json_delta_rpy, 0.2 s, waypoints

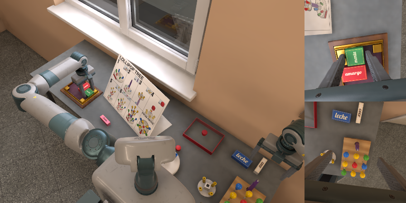R 465 -266 277, 0 0 -100, 0 -100 0, 119. L 358 738 41, 0 0 -100, -100 1 0, 55. Base. Camera -132 -170 1208, 47 39 -80, 65 -76 1

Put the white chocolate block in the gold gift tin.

{"right": {"position": {"x": 21.2, "y": -0.3, "z": -27.5}, "rotation": {"roll": -0.1, "pitch": 0.1, "yaw": -0.5}, "grip": 0.62}, "left": {"position": {"x": -0.7, "y": -6.8, "z": 20.5}}}
